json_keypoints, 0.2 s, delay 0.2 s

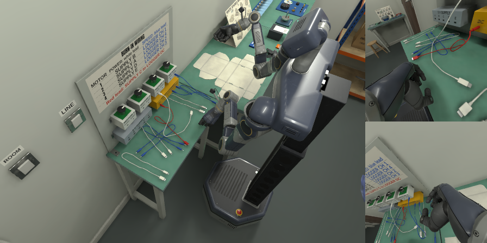R 489 -323 372, 11 87 -48, 93 -26 -26, 6, tips 17 32 106, 18 63 108, 6 43 74, -10 40 66, -21 39 60. L 380 3 39, 36 -6 -93, -17 -99 0, 12, tips 17 -28 107, 18 -66 108, 6 -43 74, -10 -40 66, -22 -39 60. Base. Camera 70 819 1216, 28 -51 -81, -86 -51 2
{"right": {"points": [475.2, -428.1, 429.6, 476.4, -320.0, 375.7, 500.9, -326.8, 369.0], "thumb": [17.0, 31.7, 106.0], "index": [17.8, 62.6, 107.7], "middle": [6.5, 43.4, 73.7], "ring": [-9.8, 39.9, 66.1], "little": [-21.5, 38.7, 60.0]}, "left": {"points": [336.5, 10.4, 150.3, 376.9, -13.1, 38.6, 382.2, 18.3, 38.5], "thumb": [17.5, -27.8, 106.6], "index": [17.5, -66.0, 108.0], "middle": [5.8, -43.3, 74.5], "ring": [-9.9, -40.3, 65.7], "little": [-21.6, -38.9, 59.5]}, "base": [0.0, 0.0, 0.000]}

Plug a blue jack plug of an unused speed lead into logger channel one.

{"right": {"points": [475.1, -428.4, 429.6, 476.1, -320.3, 375.8, 501.0, -327.2, 368.9], "thumb": [17.1, 31.6, 106.0], "index": [18.1, 63.0, 108.5], "middle": [6.4, 43.7, 73.4], "ring": [-9.9, 39.8, 66.1], "little": [-21.3, 38.6, 60.0]}, "left": {"points": [332.6, 13.1, 139.6, 372.6, -9.3, 27.5, 378.0, 22.5, 27.7], "thumb": [17.4, -28.5, 106.7], "index": [17.5, -66.0, 107.9], "middle": [5.9, -43.8, 74.7], "ring": [-10.0, -40.4, 65.8], "little": [-21.1, -39.8, 58.8]}, "base": [0.0, -0.1, 0.000]}
